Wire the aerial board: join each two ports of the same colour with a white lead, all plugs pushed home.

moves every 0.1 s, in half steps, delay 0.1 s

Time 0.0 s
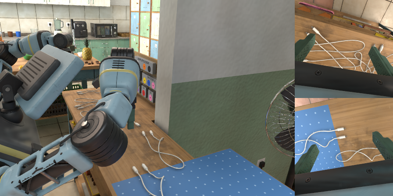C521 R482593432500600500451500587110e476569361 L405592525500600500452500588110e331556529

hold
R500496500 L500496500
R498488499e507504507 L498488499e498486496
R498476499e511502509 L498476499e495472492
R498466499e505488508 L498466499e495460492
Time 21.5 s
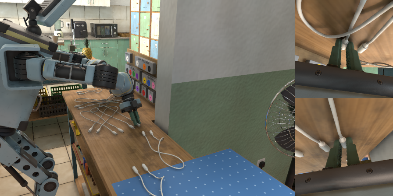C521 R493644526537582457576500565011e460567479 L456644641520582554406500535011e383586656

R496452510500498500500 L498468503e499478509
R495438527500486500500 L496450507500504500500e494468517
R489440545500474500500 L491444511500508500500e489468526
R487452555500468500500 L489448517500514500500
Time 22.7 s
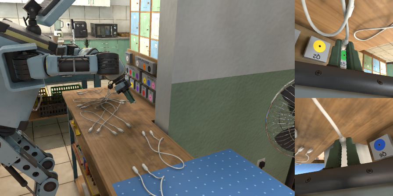C521 R484625562555582486525500597011e461557494 L449625655537582544423500564011e367574673

R482504590501464498500e494502551 L487504539500524500500
R484508589501464498500e493506550 L489508540500524500500
R489506590500464500500e491506549 L491508541500522500500
R490508588500464500500e489506547 L496510540500522500500
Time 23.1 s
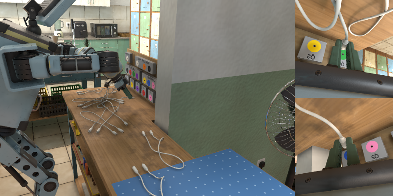C521 R480626581557582501498500600011e459557506 L446626663544582537436500577011e356573679

R495512584500462500500 L502512539500524500500
R500510580502462501500 L508510540500524500500
R506510577502464501500 L515514540500522500500
R518512580501468498500 L528514541500516500500
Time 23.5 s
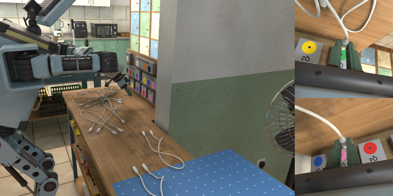C521 R479628600554582517470500595011e457560516 L447629672550582529450500587011e348572682

R530514580501474498500e480516551 L538514541500510500500
R539512562 L539510532
R538508538502496501500 L529506521
R523504517 L516502508
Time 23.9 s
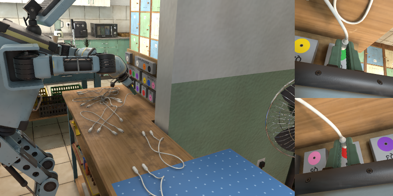C521 R486631615551582525456500590011e453563526 L455631680551582525456500590011e351573681

hold
R500500500
hold
R503502499 L502500501
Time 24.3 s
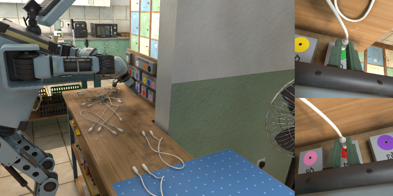C521 R488631616551582526456499590011e452565528 L456631680552582525456500590011e353574680

R512500500499498502500 L507500504
R521500501 L514498508499500502500
R521500504 L517498511
R517500506 L516500508
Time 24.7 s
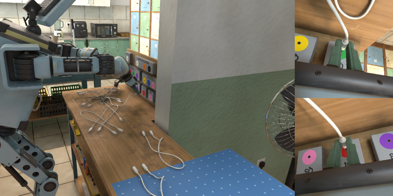C521 R491632616550583526455499589011e452565528 L458631681551582525456500590011e354574680

R514500508 L515500507
R512500507 L512500507
R515500507 L514500508
R516500508 L516500508e516494493
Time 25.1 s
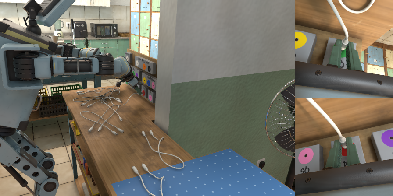C521 R494632618550583526455499589011e451567530 L461631683551582525456500590011e357574679

R518500509 L518500509
R522500509 L520502510
R526500511 L522502509
R528500513 L524502510
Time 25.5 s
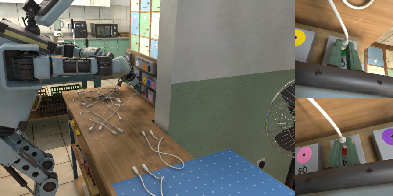C521 R495631618549584525455500589011e449568532 L463631684550583525456500590011e360573677

R526500511 L523502512
R520500510 L518500509
R510500504 L503500502
R497500498e511486486 L493500496
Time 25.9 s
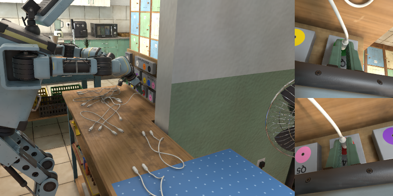C521 R496632619549584524455500589011e448568534 L464631684550583525456500590011e361574676

R495500497 L492500495
hold
hold
R497500498499500502516 L493500496499502502517
